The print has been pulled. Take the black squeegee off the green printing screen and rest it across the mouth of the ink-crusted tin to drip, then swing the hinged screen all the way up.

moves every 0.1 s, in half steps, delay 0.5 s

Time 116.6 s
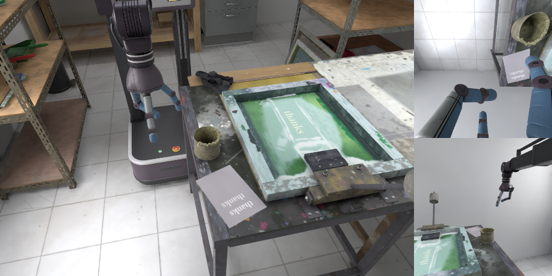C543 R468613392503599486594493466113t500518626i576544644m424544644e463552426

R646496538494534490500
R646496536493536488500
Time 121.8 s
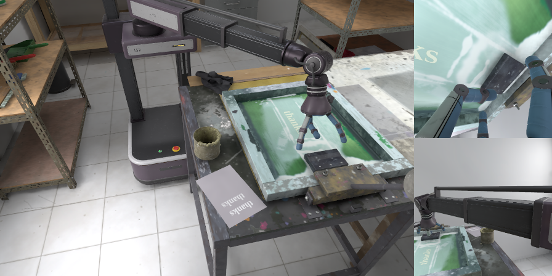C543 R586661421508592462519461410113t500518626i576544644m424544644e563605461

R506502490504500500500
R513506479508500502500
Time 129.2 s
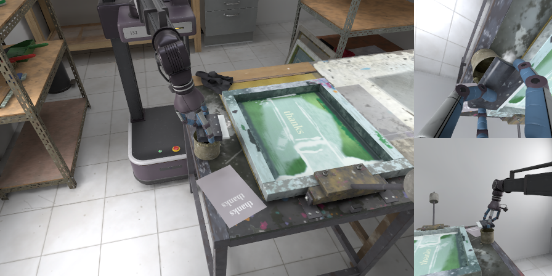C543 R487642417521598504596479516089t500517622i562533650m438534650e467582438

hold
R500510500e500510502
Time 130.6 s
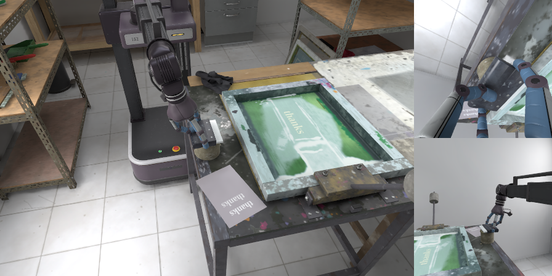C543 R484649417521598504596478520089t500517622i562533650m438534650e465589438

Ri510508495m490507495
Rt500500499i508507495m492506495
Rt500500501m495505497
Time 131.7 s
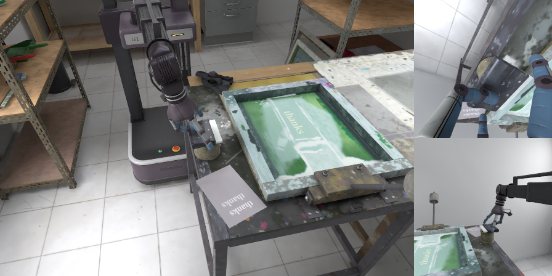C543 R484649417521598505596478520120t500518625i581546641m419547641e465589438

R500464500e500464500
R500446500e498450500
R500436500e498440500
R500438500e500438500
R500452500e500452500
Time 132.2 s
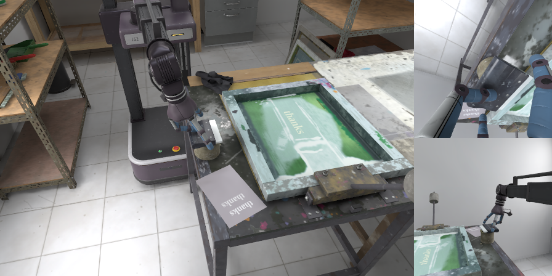C543 R484649417521598505596478520120t500518625i581546641m419547641e465589438

hold
hold
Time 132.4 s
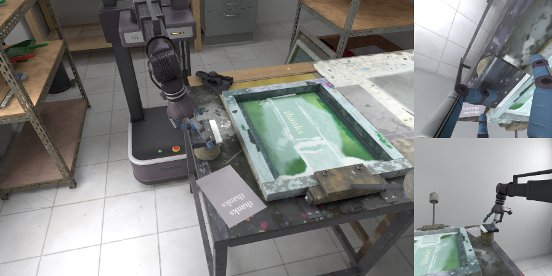C543 R484645417521598505596478520120t500518625i581546641m419547641e465585438

R500496500
hold
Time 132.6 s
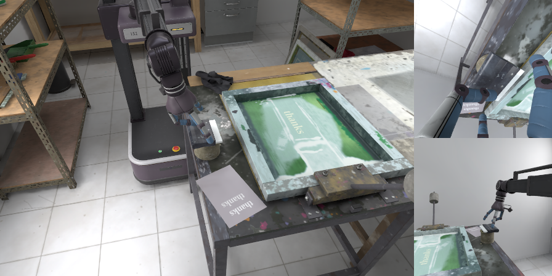C543 R484640417521598505595478520120t500518625i581546641m419547641e464580438

hold
R517500511t500475515i467482506m533481506
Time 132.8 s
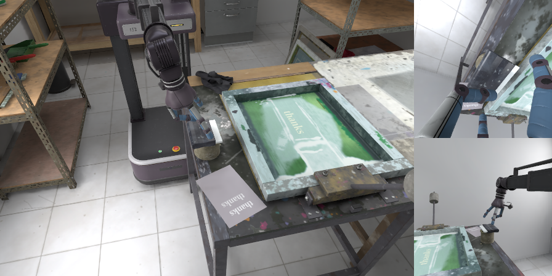C543 R484637417521598505596478520120t500518625i581546641m419547641e465577438

R535500524t500438522i470483506m530483506
R564500543502500502500t500426518i479488503m520489503
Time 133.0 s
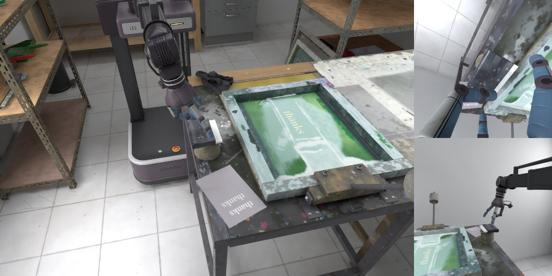C543 R484637417521598505596478520120t500518625i581546641m419547641e465577438

R585502556t500442507i500500499m500500499
R599502566504500504500t500468499i507504499m493504499
R607502571504498504500t500483499
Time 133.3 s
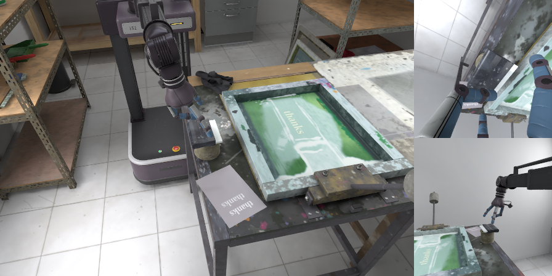C543 R485637417521598505596478520108t500514629i575543644m425543644e465577438

R609500573504498504500i504502500
R609500573504500504500
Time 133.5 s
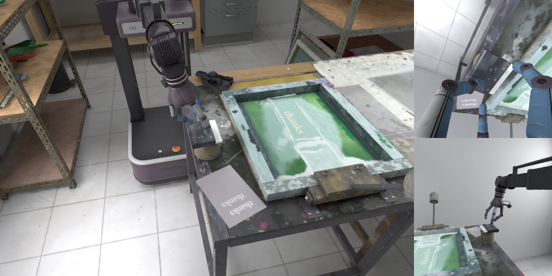C543 R488637420521598505596479520089t500465647i553531647m446531647e468577441

R609500573504500504500t500499500
R609500573504500504500
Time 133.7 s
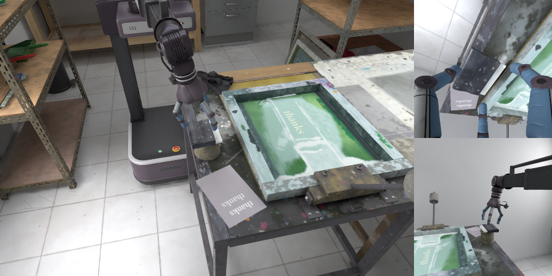C543 R496637424520598506596479520113t500438647i557533647m443533647e475577444

R599500568504500504500
R587500558504500502500
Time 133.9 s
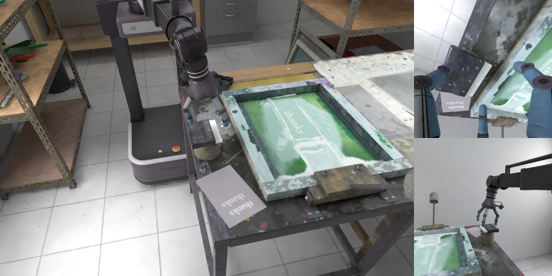C543 R504637430519598507596480520122t500431647i560535646m440535647e482577449

R566500545504500502500
R549500532
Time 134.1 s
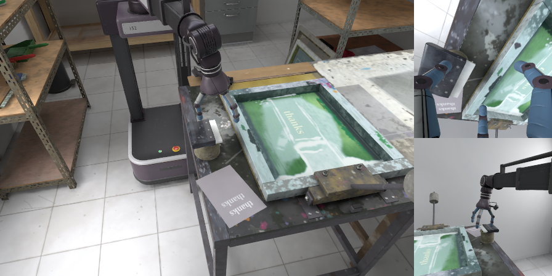C543 R512637435518598508596481520124t500430647i561535647m440535646e490577453

R531500521
hold
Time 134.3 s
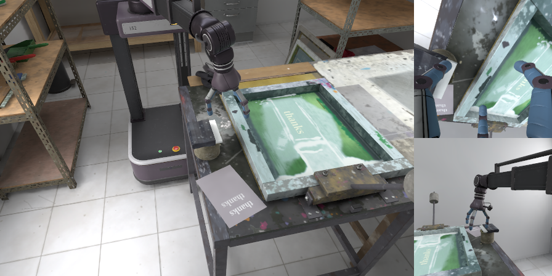C543 R520637441516598509596482520124t500430647i561535647m440535646e498577457

hold
hold
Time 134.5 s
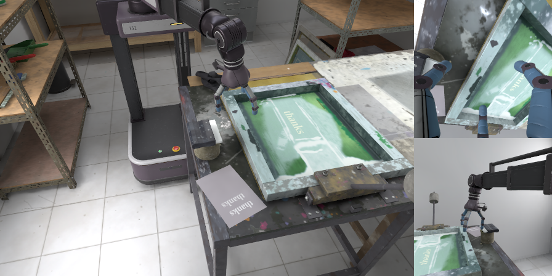C543 R526637445516598510597483520124t500430647i561535647m440535646e503577460

hold
hold
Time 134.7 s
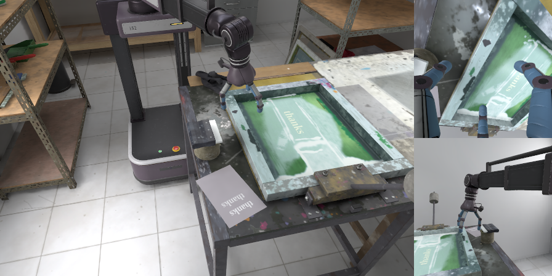C543 R529637447515598510597483519124t500430647i561535647m440535646e506577461

R500508500e500508500
R500522500e500522500
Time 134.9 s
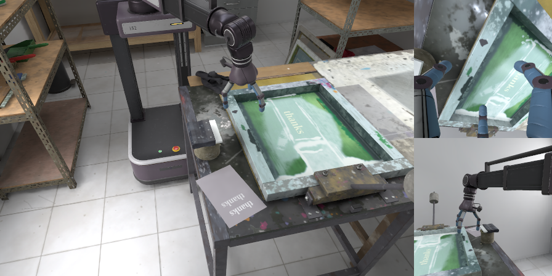C543 R530637447515598510597483519124t500430647i561535647m440535646e507577462

R500542500e500540500
R500560500e502554500
R500574500e504560502
R500576500e504564502
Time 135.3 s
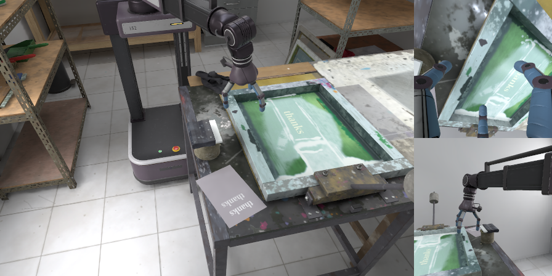C543 R530637448516598510597483519124t500430647i561535647m440535646e507577462

R500576500e502564502
R500576498e502564500
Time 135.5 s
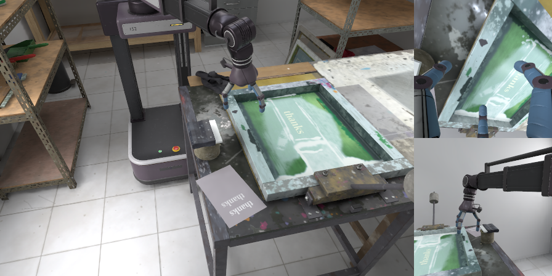C543 R530640448516598510597483519124t500430647i561535647m440535646e507579462

R498574498e500564500
R498574500e500564500
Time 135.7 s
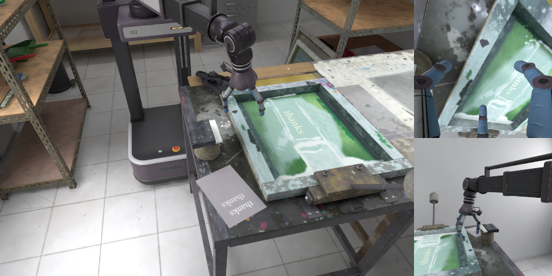C543 R530644448515598510597483520124t500430647i561535647m440535646e507584462

R498566500e498564498
R500552500e498554498
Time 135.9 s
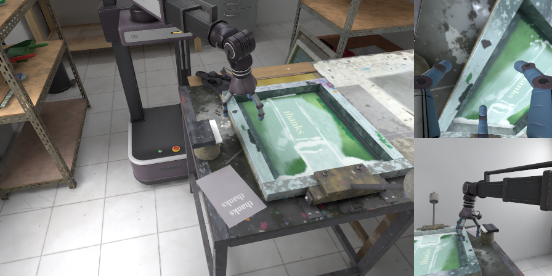C543 R530648448515598510597483520124t500430647i561535647m440535646e507586462

hold
hold
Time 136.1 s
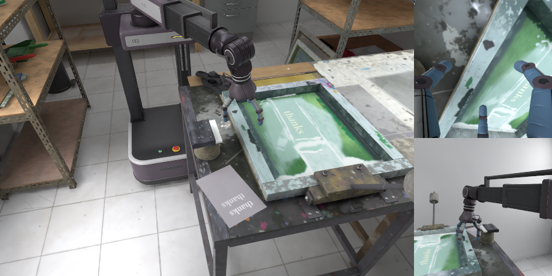C543 R530653448515598510597483520124t500430647i561535647m440535646e507591462

R500504500
hold
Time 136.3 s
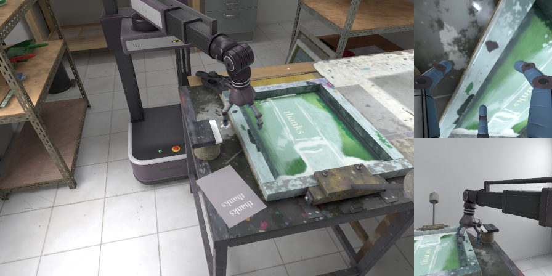C543 R530659448515598510597483520124t500430647i561535647m440535646e507599462

hold
Rt500510501
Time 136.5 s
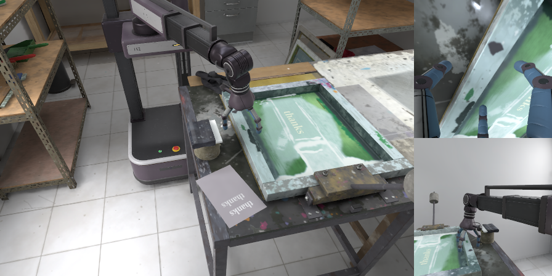C543 R530663447515598510597483519124t500430647i561535647m440535646e507602462

Rt500521503
Rt500521502
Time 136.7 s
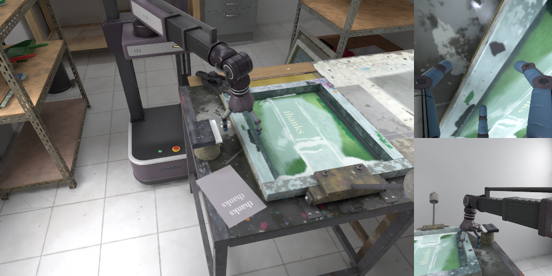C543 R530663447516598510597483519124t500430647i561535647m440535646e506603462

Rt500521501
Rt500521499
Rt500521498
Rt500520496
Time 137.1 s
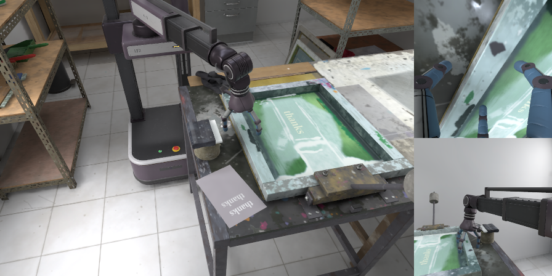C543 R530663447516598510597483519120t500435647i561535647m440535646e506603462

Rt500520495
Rt500520495
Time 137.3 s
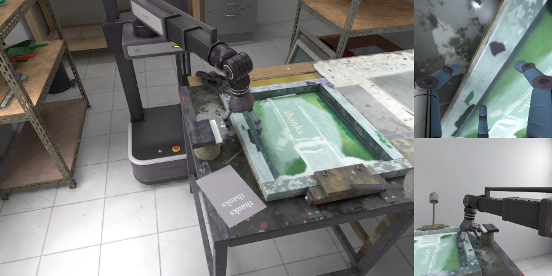C543 R530663447516598510597483519110t500450649i561535647m440535646e507603462

Rt500521494
Rt500521493
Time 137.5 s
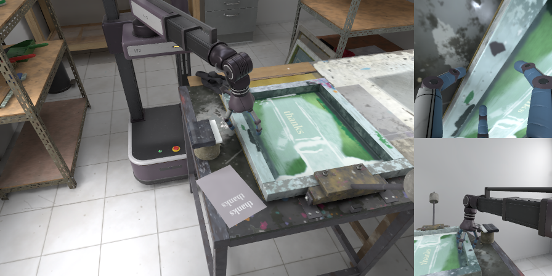C543 R530663447515598510597483519103t500461649i561535647m440535646e506603462

Rt500522493
Rt500522492
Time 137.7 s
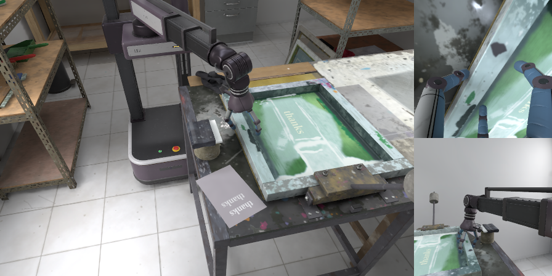C543 R529663447515598510597483519100t500465649i561535647m440535646e506603462

hold
Rt500522492
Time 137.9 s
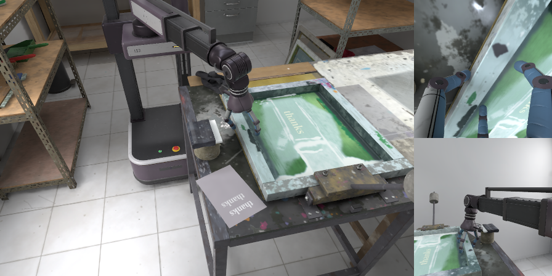C543 R529663447515598510597483519099t500467649i561535647m440535646e506603462

R512492503e506492502
R512478503e506478502
R512458503e506462500
R512438501e504448498
